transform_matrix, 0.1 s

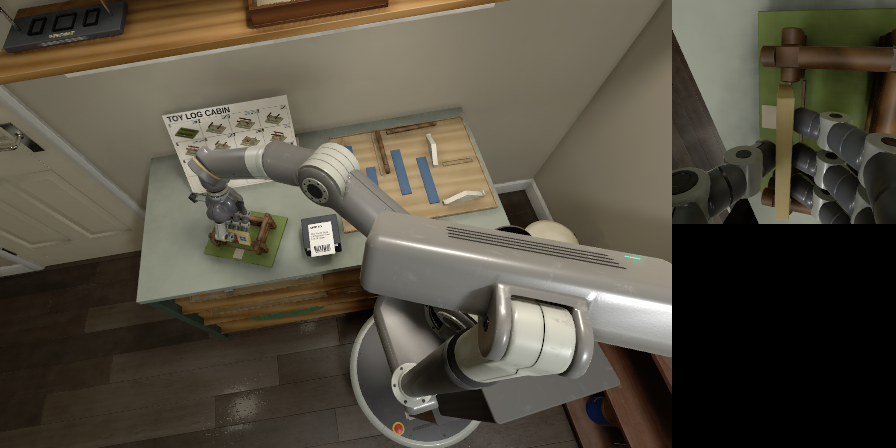R 517 523 116, -20 12 -97, 84 -49 -24, 7, tips 0 -16 175, 30 13 178, 0 14 178, -30 14 178. Base. Camera -70 266 1137, 45 -6 -89, -27 -96 -7
matrix: 0.506 0.839 -0.199 0.517 0.863 -0.490 0.125 0.523 0.007 -0.235 -0.972 0.116; gripper: 0.007; thumb: 0.000 -0.016 0.175; index: 0.030 0.013 0.178; middle: 0.000 0.014 0.178; ring: -0.030 0.014 0.178
base: 0.000 0.000 0.000

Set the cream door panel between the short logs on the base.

matrix: 0.505 0.838 -0.205 0.518 0.863 -0.492 0.113 0.524 -0.006 -0.234 -0.972 0.112; gripper: 0.000; thumb: 0.000 0.000 0.168; index: 0.030 0.002 0.174; middle: 0.000 0.004 0.174; ring: -0.030 0.005 0.174
